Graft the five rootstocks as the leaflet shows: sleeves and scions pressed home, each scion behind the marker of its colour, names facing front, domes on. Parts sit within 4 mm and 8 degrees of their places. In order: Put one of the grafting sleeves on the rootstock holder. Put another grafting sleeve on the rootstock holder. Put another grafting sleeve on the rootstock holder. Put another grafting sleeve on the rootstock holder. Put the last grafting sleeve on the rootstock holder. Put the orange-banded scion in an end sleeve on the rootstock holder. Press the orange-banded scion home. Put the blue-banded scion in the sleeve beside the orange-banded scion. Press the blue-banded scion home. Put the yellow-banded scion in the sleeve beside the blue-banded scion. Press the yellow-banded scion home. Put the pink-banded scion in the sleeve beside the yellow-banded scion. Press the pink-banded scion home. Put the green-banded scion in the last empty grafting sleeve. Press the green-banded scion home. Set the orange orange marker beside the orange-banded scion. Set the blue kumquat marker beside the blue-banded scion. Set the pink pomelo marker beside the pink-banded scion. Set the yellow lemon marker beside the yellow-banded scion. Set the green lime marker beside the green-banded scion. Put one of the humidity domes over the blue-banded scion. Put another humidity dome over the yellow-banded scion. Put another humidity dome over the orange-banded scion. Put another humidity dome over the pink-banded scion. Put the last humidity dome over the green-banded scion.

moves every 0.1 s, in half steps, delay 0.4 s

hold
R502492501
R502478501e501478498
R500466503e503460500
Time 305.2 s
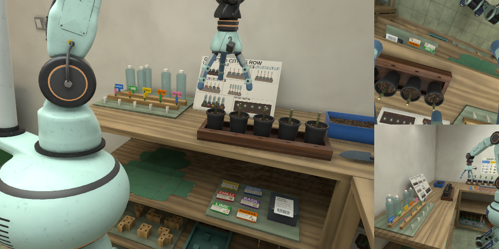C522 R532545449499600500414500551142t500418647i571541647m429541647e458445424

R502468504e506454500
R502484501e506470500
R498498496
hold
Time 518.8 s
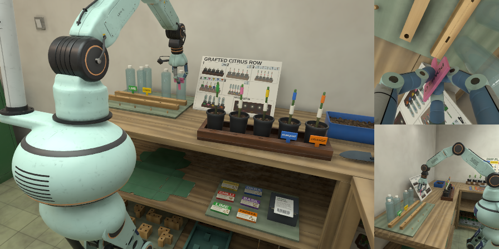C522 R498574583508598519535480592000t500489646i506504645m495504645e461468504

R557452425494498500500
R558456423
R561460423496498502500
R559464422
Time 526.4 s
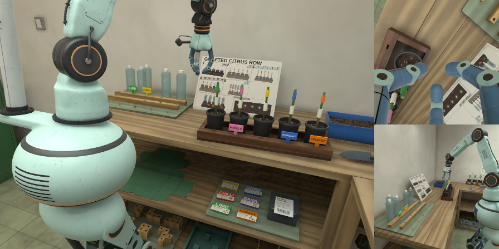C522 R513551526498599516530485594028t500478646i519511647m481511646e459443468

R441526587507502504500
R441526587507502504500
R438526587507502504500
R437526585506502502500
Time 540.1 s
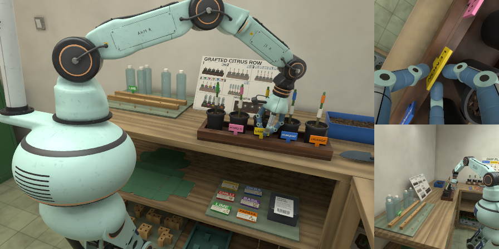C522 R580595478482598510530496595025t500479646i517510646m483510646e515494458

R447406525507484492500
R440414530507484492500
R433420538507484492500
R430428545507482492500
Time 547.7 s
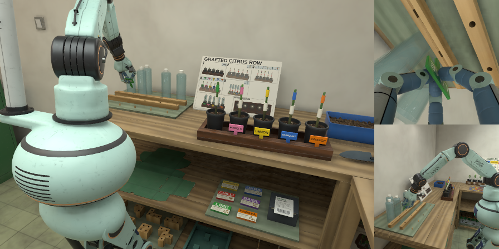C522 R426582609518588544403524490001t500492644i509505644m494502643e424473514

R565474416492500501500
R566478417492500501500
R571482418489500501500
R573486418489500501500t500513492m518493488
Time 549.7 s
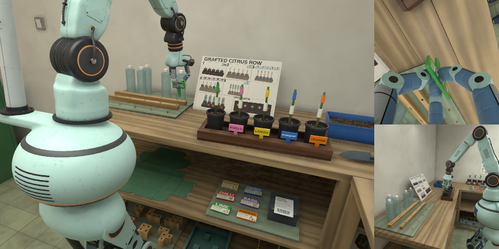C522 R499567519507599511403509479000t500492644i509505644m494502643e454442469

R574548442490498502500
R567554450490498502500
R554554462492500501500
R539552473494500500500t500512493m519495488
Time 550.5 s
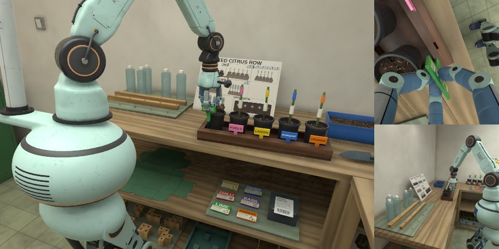C522 R528585494502600498403501477000t500492644i509505644m494502643e478454471

hold
hold
hold
R503502500
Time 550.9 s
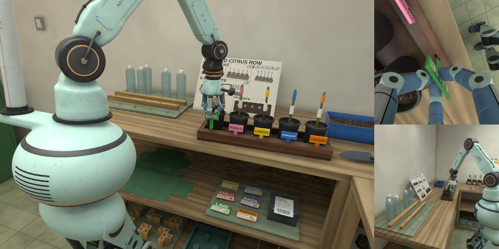C522 R529590493502600497403501477000t500492644i509505644m494502643e482457473

hold
R503506500
R501510498
R500512500
R500510500
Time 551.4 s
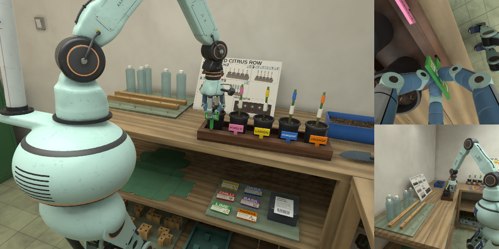C522 R530590493502600497403501477000t500492644i509505644m494502643e482458473

R500510500
R500512500t501512493m519496488
R500512500
R500512500
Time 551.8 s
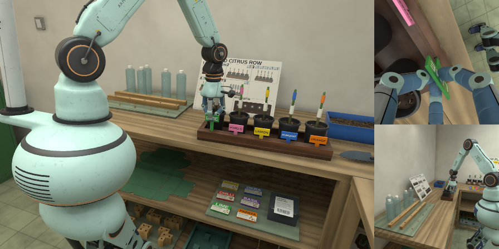C522 R530592493502600497403501477000t500492644i509505644m494502643e483459473

R500512500
R500512500
R500512497
R500510497
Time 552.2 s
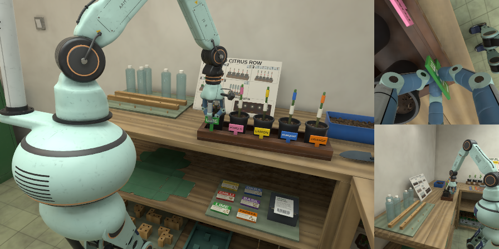C522 R530595493502600497403501477000t500492644i509505644m494502643e485460474

R498508499
R500504500
hold
Rt501512493m517492487
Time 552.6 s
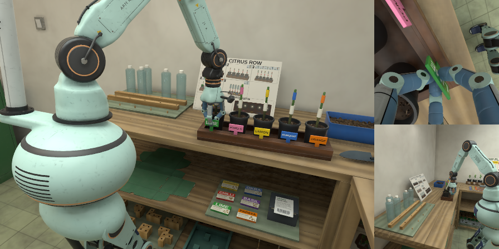C522 R530597493502600497403501477000t500492644i509505644m494502643e486462475

hold
R500504500
R500508500
hold
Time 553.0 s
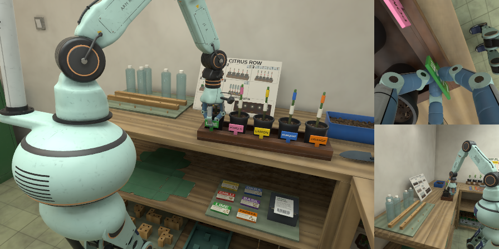C522 R530597493502600497403501477000t500492644i509505644m494502643e486462475

hold
hold
hold
hold
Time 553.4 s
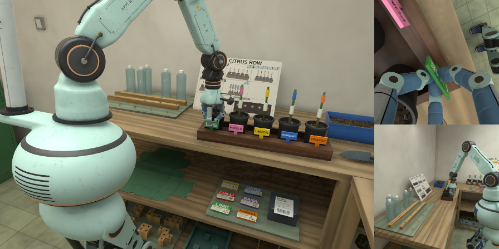C522 R530598493502600497403501477000t500492644i509505644m494501643e486462475

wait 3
Rt500507496i487493492m510496494
Rt500501500i499499500m501500500
Rt500498500i502501500m498501500
Rt500496500i503502500m497502500
Rt500496500i503502500m497502500
Rt500497500i502501500
Rm497502500
Rt500497501i502501501m496503502
R500492500t500493501i505503501m492506502
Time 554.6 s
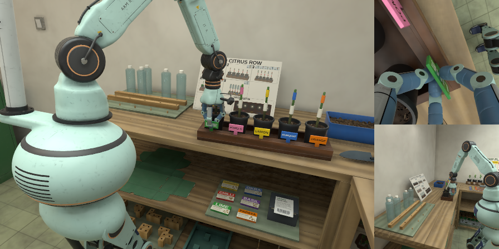C522 R530598493502600497403501477006t500489644i512507645m492502643e486463475

R500478500t500493502m493506503
R494462500501500498500t500494501i504503501m494505502
R483444501504502498500t500497501
R468428509507506495500t500488501i510506501m490506501
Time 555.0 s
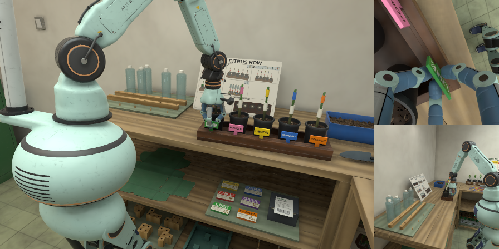C522 R530598493502600497403501477015t500484645i514508645m487506644e486462475

R453422520511508494500t500477500i520511500m480512500
R443422535511506494500t500478500i520511500m480512500
R443430548511508494500t500485500
R448438563512508495500i507504500
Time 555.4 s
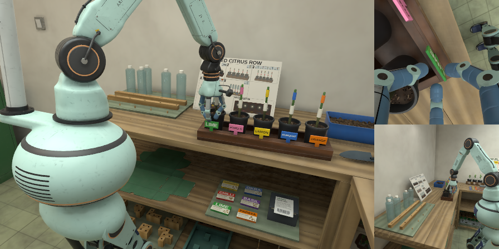C522 R526586494504600500402504479030t500477646i519511646m480511646e478454471

R456448578514508493500
R464456588514506493500
R471462594514506493500
R479468598512506495500
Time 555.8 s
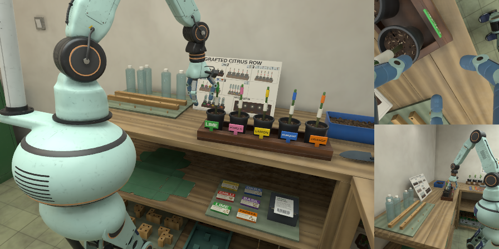C522 R514571504510599508402511485073t500455647i538522647m461522646e461443467

R483474599514504496500
R486474602514502496500
R488476600511502496500
R488476600510500498500
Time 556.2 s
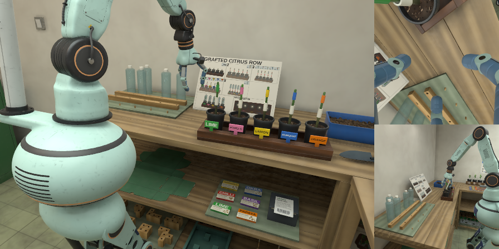C522 R508562524516597516402518492075t500454647i539523647m460523646e454442468

R489474601510500498500
R488474600508498499500
R485478600507496501500
R483486602507496501500
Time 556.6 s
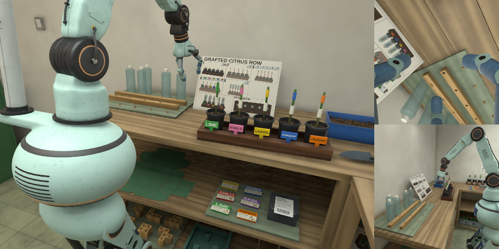C522 R505557547519595524402521495075t500454647i539523647m460523646e453444475

R483496602504496501500
R483502602504494501500
R485506603505494504500
R485510600505494504500
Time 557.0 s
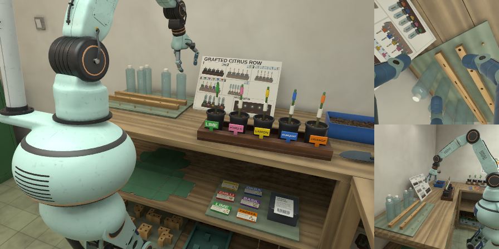C522 R501552569519594529403521494075t500454647i539523647m460523646e454450485

R486516596503494503500
R489520586502496501500
R492526570502496501500
R495528551503496503500
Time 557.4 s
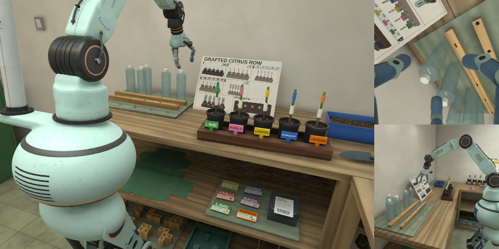C522 R498553591515594531402519490075t500454647i539523647m460523646e456461499

R498526530
R501518514
hold
R500502500500500500500
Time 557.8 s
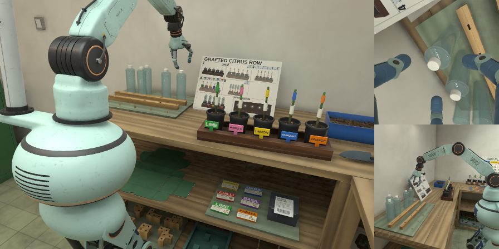C522 R495558607513594531402518487075t500454647i539523647m460523646e458474510

hold
hold
R500512503t500503500i497498500m503498500
R500526506t500506499i493496499m507496499
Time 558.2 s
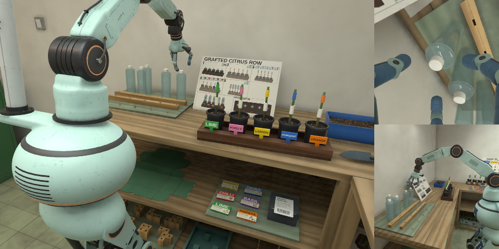C522 R495560609513594532402518487075t500454647i539523647m460523646e458476511

R503540508t500503500i497498500m503498500
R504546511t500499500i501501500m499501500
R502550510
R503546508
R503538505
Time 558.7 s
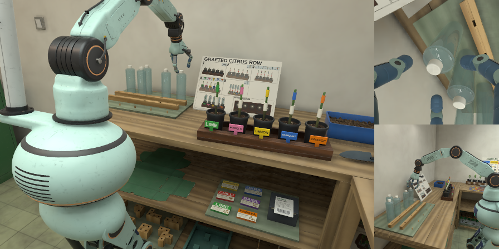C522 R496565610513594532402518487065t500459646i535520646m465520646e459479513

R502532504
R500522503
R502516501
hold
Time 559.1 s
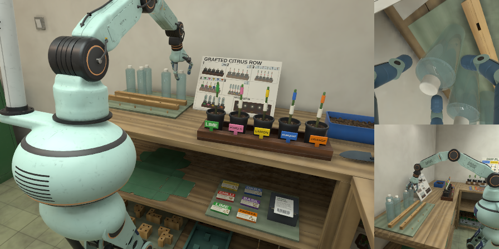C522 R496576612513594532402517487072t500456647i538522647m462522646e460485516

R500502500
Rt500505500i496497500m504497500
hold
Rt500505500i496497500
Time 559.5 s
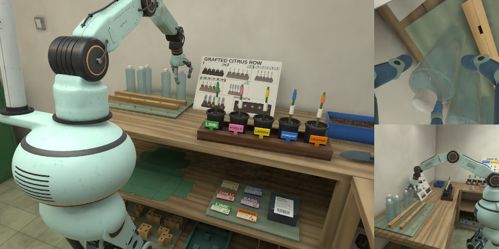C522 R497579612513594532402518487072t500456647i538522647m462522646e460488517

Rt500505500i496498500m504498500
Rt500505500i495498500m504498500
Rt500505500i495498500m504498500
Rt500505500i496497500m504498500
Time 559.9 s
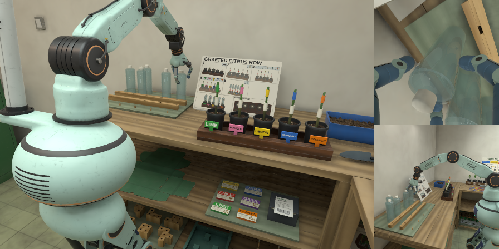C522 R496579612513594532402518487064t500460647i535520647m465520646e460487517

Rt500502499i498498499m502499499
Rt500505498i493496498m507496498
Rt500509497i489493496m511493497
Ri488493496
R500494500
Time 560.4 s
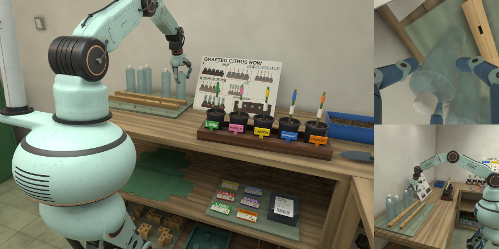C522 R496579612513594532402518487056t500465647i531518647m468519647e460487517

R500486500
R500478500
R500474500
R500472500
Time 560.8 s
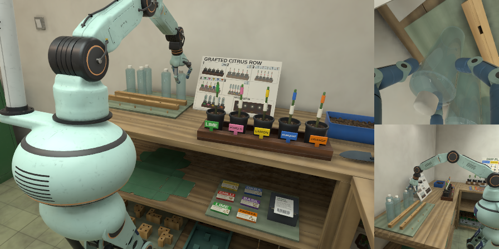C522 R496579612513594532402518487054t500465646i530518646m469518646e460487517

R500474500
R500486500
R500496500
hold
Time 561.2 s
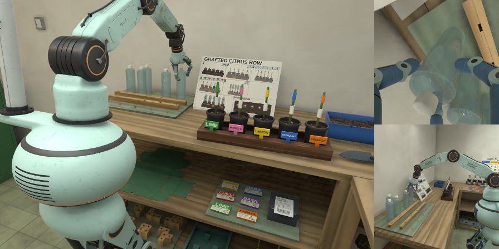C522 R496574612513594532402518487054t500465646i530518646m469518646e460485516

hold
R500484497
R502466491500502503500
R507446480502506504500
R512434468503508505500
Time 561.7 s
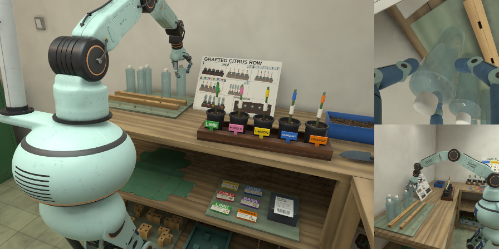C522 R496572612513594532402518487054t500465646i530518646m469518646e460484516

R518422455503510505500
R523416446503512505500
R527414438502514507500
R531420434502514510500
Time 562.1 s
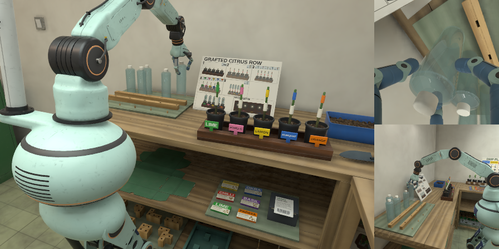C522 R497563609512594533402516490054t500465646i530518646m469518646e460476511

R535424432502516510500
R539428428502516507500
R543434426502516507500
R547442424501518508500
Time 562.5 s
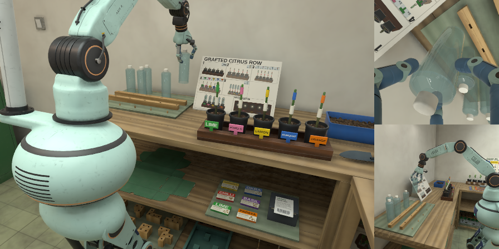C522 R503545597510593534401511500054t500465646i530518646m469518646e460463499

R557450422501518508500
R564462420499518507500
R566474420498518506500
R572482420499518504500
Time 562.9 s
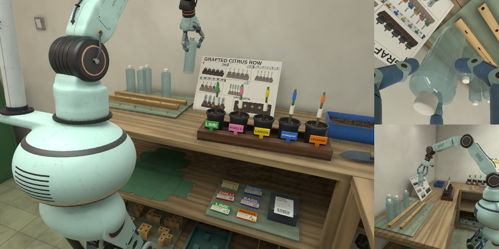C522 R512530581509593535401505513054t500465646i530518646m469518646e460453486

R575490422499518504500
R578496425497520503500
R578500428496518502500
R580502426496518502500
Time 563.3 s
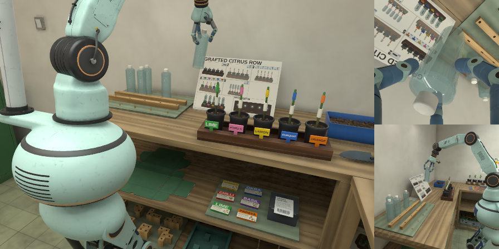C522 R525522564509594534403500526054t500465646i530518646m469518646e463449478

R578502428494518500500
R581498427496518499500
R578488428494516498500
R577482426494516498500
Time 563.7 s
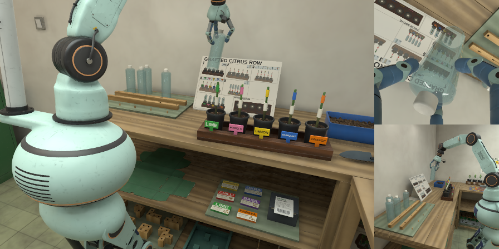C522 R543521548511594531408498539054t500465646i530518646m469518646e470450474

R576474428494516495500i490493497m511495497
R573468428494516495500
R570464428494516495500
R569468430492514493500
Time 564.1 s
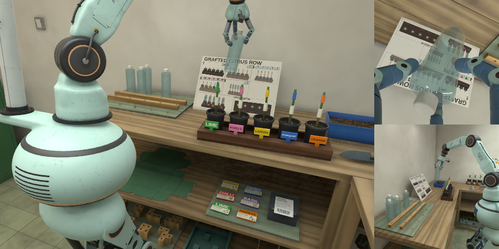C522 R560520532515595526414500551054t500465646i530518646m469518646e478453470

R571472427494512492500
R574480424494512492500
R574496424494510492500
R571514427494510492500
